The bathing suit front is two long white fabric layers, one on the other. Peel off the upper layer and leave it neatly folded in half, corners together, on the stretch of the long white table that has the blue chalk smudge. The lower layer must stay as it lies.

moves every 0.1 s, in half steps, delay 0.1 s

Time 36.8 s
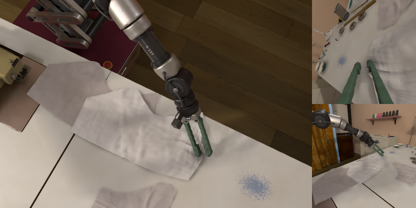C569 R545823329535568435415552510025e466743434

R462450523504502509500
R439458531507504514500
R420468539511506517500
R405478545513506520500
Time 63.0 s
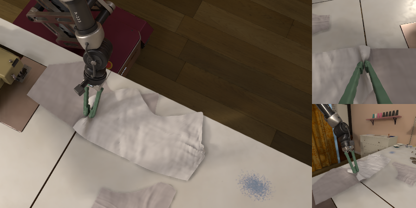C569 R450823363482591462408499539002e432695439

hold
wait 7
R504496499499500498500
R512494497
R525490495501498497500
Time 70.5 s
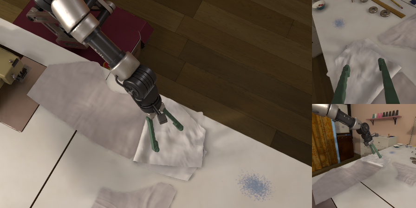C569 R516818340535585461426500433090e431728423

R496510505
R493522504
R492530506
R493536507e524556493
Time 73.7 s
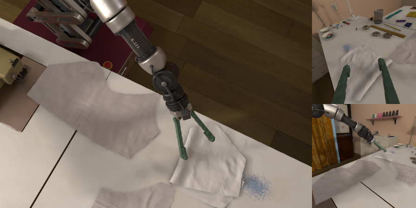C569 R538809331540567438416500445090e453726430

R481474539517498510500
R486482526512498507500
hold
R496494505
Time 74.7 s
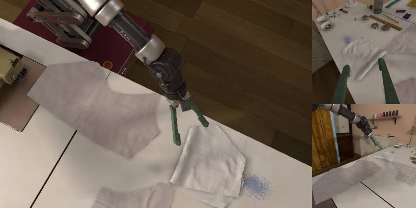C569 R533803340534579449417500444090e446720430

hold
hold
hold
hold
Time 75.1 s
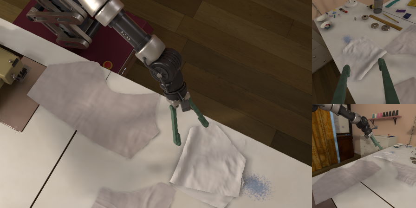C569 R533803340534579449417500444090e446720430

hold
hold
hold
hold
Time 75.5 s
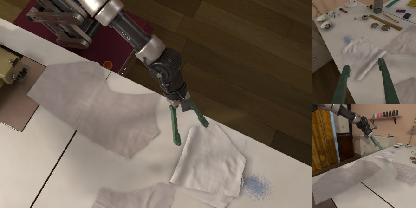C569 R533803340534579449417500444090e446720430

done
